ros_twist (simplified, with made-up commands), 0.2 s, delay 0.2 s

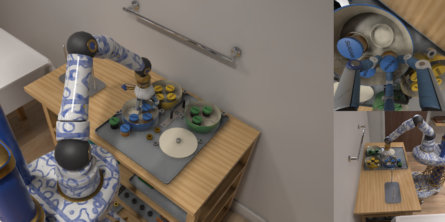R 542 118 52, 10 0 -99, 99 1 10, 40, tips 0 -28 146, 24 14 146, -24 14 146. Base. Camera -269 -582 1121, 57 41 -71, 62 -78 5

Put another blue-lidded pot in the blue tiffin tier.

twist: {linear: {x: 0.000, y: 0.000, z: 0.000}, angular: {x: 0.00, y: 0.00, z: 0.00}}
gripper: {position: 0.046}
thumb: {thumb_x: 0.000, thumb_y: -0.011, thumb_z: 0.000}
index: {index_x: 0.009, index_y: 0.002, index_z: 0.000}
middle: {middle_x: -0.010, middle_y: 0.003, middle_z: 0.000}
cmd_vel: {linear: {x: 0.000, y: 0.000}, angular: {z: 0.00}}
